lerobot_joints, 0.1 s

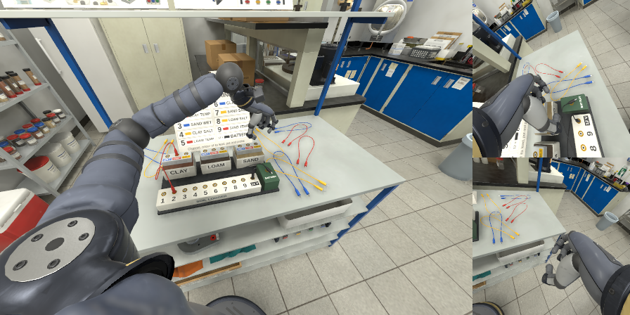R joints 53 64 -18 114 80 -90 43, 500 -300 300, 0 35 -94, 100 0 0, 15, tips 17 26 106, 17 68 108, 6 44 74, -9 40 66, -22 39 60. L joints 80 53 -59 102 82 -77 21, 565 204 256, -6 -11 -99, -89 46 1, 34, tips 16 -12 113, 15 -79 111, 6 -44 74, -10 -40 66, -21 -39 59. Torso joints 712. Base. Head 31 42. Camera 122 43 570, 64 38 -67, 52 -86 0
{"right_j1.pos": 53.4, "right_j2.pos": 64.0, "right_j3.pos": -18.4, "right_j4.pos": 114.0, "right_j5.pos": 80.1, "right_j6.pos": -90.0, "right_j7.pos": 43.1, "right_grip.pos": 15, "right_thumb_x.pos": 17.5, "right_thumb_y.pos": 26.1, "right_thumb_z.pos": 106.5, "right_index_x.pos": 17.2, "right_index_y.pos": 68.1, "right_index_z.pos": 107.6, "right_middle_x.pos": 6.4, "right_middle_y.pos": 43.6, "right_middle_z.pos": 74.4, "right_ring_x.pos": -9.5, "right_ring_y.pos": 39.8, "right_ring_z.pos": 65.7, "right_little_x.pos": -21.5, "right_little_y.pos": 39.2, "right_little_z.pos": 59.8, "left_j1.pos": 79.8, "left_j2.pos": 53.0, "left_j3.pos": -58.9, "left_j4.pos": 101.5, "left_j5.pos": 82.5, "left_j6.pos": -76.8, "left_j7.pos": 20.6, "left_grip.pos": 35, "left_thumb_x.pos": 16.1, "left_thumb_y.pos": -12.5, "left_thumb_z.pos": 112.9, "left_index_x.pos": 15.4, "left_index_y.pos": -78.7, "left_index_z.pos": 111.1, "left_middle_x.pos": 6.3, "left_middle_y.pos": -43.6, "left_middle_z.pos": 74.3, "left_ring_x.pos": -10.0, "left_ring_y.pos": -40.3, "left_ring_z.pos": 66.1, "left_little_x.pos": -21.1, "left_little_y.pos": -39.4, "left_little_z.pos": 59.5, "t1.pos": 711.5, "forward.pos": 0.0, "left.pos": 0.0, "turn_left.pos": 0.0, "pan.pos": 31.1, "tilt.pos": 42.1}

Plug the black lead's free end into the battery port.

{"right_j1.pos": 53.4, "right_j2.pos": 63.9, "right_j3.pos": -18.5, "right_j4.pos": 113.9, "right_j5.pos": 80.1, "right_j6.pos": -90.0, "right_j7.pos": 43.1, "right_grip.pos": 16, "right_thumb_x.pos": 17.4, "right_thumb_y.pos": 26.2, "right_thumb_z.pos": 106.5, "right_index_x.pos": 17.5, "right_index_y.pos": 67.7, "right_index_z.pos": 107.5, "right_middle_x.pos": 6.7, "right_middle_y.pos": 43.7, "right_middle_z.pos": 74.2, "right_ring_x.pos": -9.5, "right_ring_y.pos": 40.5, "right_ring_z.pos": 65.4, "right_little_x.pos": -21.4, "right_little_y.pos": 39.3, "right_little_z.pos": 59.9, "left_j1.pos": 78.4, "left_j2.pos": 50.2, "left_j3.pos": -61.8, "left_j4.pos": 99.0, "left_j5.pos": 74.7, "left_j6.pos": -74.6, "left_j7.pos": 19.9, "left_grip.pos": 21, "left_thumb_x.pos": 17.0, "left_thumb_y.pos": -23.6, "left_thumb_z.pos": 106.2, "left_index_x.pos": 17.1, "left_index_y.pos": -69.6, "left_index_z.pos": 107.6, "left_middle_x.pos": 6.2, "left_middle_y.pos": -43.5, "left_middle_z.pos": 75.0, "left_ring_x.pos": -10.4, "left_ring_y.pos": -40.4, "left_ring_z.pos": 66.4, "left_little_x.pos": -20.7, "left_little_y.pos": -39.4, "left_little_z.pos": 59.4, "t1.pos": 711.5, "forward.pos": 0.0, "left.pos": 0.0, "turn_left.pos": 0.0, "pan.pos": 31.1, "tilt.pos": 42.1}
